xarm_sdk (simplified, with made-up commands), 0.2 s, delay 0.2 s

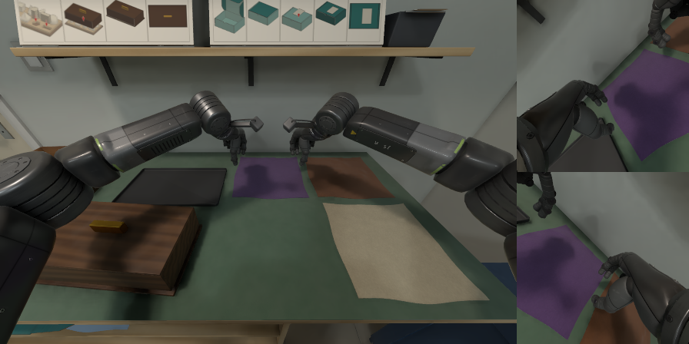R 686 -137 106, 11 1 -99, 97 21 11, 45, tips 15 17 124, 24 77 125, 6 77 125, -10 40 66, -21 39 59. L 683 69 110, 11 -1 -99, -97 21 -11, 45, tips 14 -17 125, 24 -77 126, 6 -77 125, -10 -40 66, -21 -39 60. Base. Head 0 26. Camera 178 0 411, 81 0 -59, 0 -100 0
right.set_servo_cartesian([685.8, -137.1, 106.4, 173.9, 0.8, 101.9])
right.set_gripper_position(397)
right.move_thumb(15.1, 16.7, 123.9)
right.move_index(23.6, 76.6, 125.0)
right.move_middle(6.3, 76.6, 125.2)
right.move_ring(-9.6, 39.9, 65.9)
right.move_little(-21.2, 39.1, 59.5)
left.set_servo_cartesian([683.1, 68.6, 110.2, -173.5, 0.9, -101.9])
left.set_gripper_position(401)
left.move_thumb(14.4, -16.9, 124.9)
left.move_index(23.9, -77.1, 125.8)
left.move_middle(6.1, -77.3, 125.4)
left.move_ring(-9.6, -40.5, 65.8)
left.move_little(-21.1, -38.9, 59.6)
base.move(0.0, 0.0, 0.0)
head.move(0.1, 25.7)

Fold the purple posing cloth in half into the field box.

right.set_servo_cartesian([713.5, -133.9, 65.8, 177.7, 0.0, 101.2])
right.set_gripper_position(399)
right.move_thumb(15.2, 16.6, 123.9)
right.move_middle(6.3, 76.7, 125.1)
right.move_ring(-9.6, 39.8, 65.8)
right.move_little(-20.7, 39.1, 59.0)
left.set_servo_cartesian([713.3, 60.1, 68.2, -176.8, 0.2, -102.3])
left.move_thumb(14.6, -16.9, 124.9)
left.move_index(23.8, -77.1, 125.9)
left.move_ring(-9.6, -40.5, 65.9)
left.move_little(-20.6, -39.1, 59.1)
base.move(0.1, 0.0, 0.0)
